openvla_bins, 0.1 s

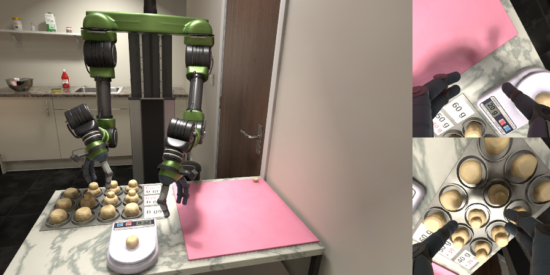R -381 155 921, -4 95 32, -84 -21 50, 72, tips 0 -45 146, 12 44 147, -12 44 147. L -99 213 805, 5 96 27, -46 26 -85, 64, tips 0 41 145, 12 -40 146, -12 -40 147. Base. Camera 563, 4 -95 -32

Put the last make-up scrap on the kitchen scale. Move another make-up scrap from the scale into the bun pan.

135 132 119 128 128 128 147 128 128 128 128 128 128 128 128 128 141 124 142 126 129 125 130 128 128 128 128 128 128 128 128 128 128 128 128
